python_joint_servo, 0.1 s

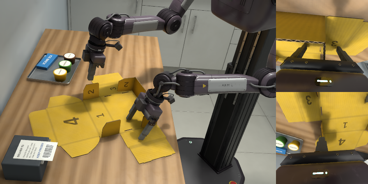R joints 32 0 -4 68 -13 -90 26, 636 -187 109, 17 -2 -99, 15 99 0, 0. L joints 20 13 -38 79 -20 -62 50, 568 61 18, 44 -7 -90, 14 99 0, 104. Torso joints 870. Base. Camera 1077 735 784, -48 -65 -58, -84 54 10
right.servo_j([0.553, -0.003, -0.070, 1.189, -0.235, -1.575, 0.451])
right.gripper.move(0.000)
left.servo_j([0.351, 0.226, -0.660, 1.371, -0.354, -1.082, 0.875])
left.gripper.move(0.104)
torso.move(0.870)
base.move(0.000, 0.000, 0.000)

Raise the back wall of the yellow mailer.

right.servo_j([0.696, 0.008, -0.094, 0.919, -0.210, -1.437, 0.434])
left.servo_j([0.343, 0.241, -0.698, 1.354, -0.318, -1.046, 0.876])
torso.move(0.869)
